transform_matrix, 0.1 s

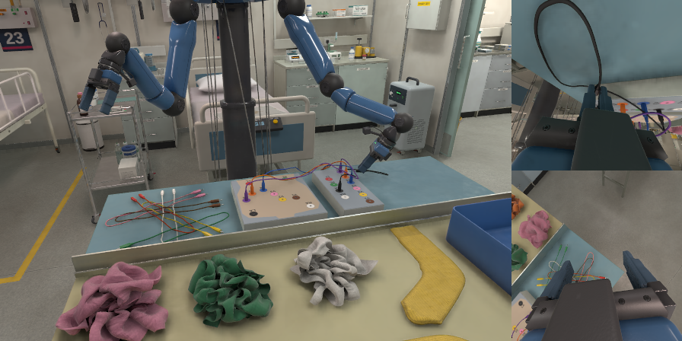R 431 -531 367, 45 -40 -80, -67 -74 0, 94. L 454 400 54, -20 -51 -84, 90 -44 5, 10. Base. Camera 1576 -230 630, -89 16 -42, 19 98 -3
right matrix: 0.596 -0.668 0.446 0.431 -0.532 -0.744 -0.404 -0.531 0.601 0.003 -0.799 0.367; gripper: 0.094
left matrix: 0.398 0.895 -0.200 0.454 0.740 -0.442 -0.507 0.400 -0.542 0.053 -0.839 0.054; gripper: 0.010
base: 0.000 0.000 0.000

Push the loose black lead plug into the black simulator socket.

right matrix: 0.596 -0.668 0.446 0.430 -0.532 -0.744 -0.403 -0.531 0.601 0.002 -0.799 0.367
left matrix: 0.507 0.854 -0.120 0.465 0.728 -0.498 -0.471 0.388 -0.462 0.151 -0.874 0.088; gripper: 0.000
